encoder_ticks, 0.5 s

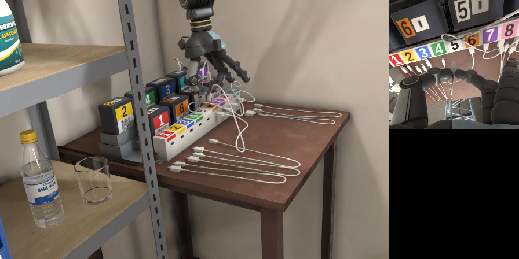R joints 10 64 -13 96 26 27 74, 672 -220 135, -7 2 -100, -41 -91 1, 4, tips 0 -16 159, 30 117 164, 0 11 161, -30 122 159. Torso joints 821. Base. Camera 191 822 484, 43 -82 -37, -90 -43 -9
2160,2780,1900,3137,2345,2357,2890,4,0,-16,159,30,117,164,0,11,161,-30,122,159,821,0,0,2048

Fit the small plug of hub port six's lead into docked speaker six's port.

2170,2759,1878,3115,2418,2468,3050,0,0,-3,150,30,117,164,0,-9,148,-30,122,159,820,0,0,2048
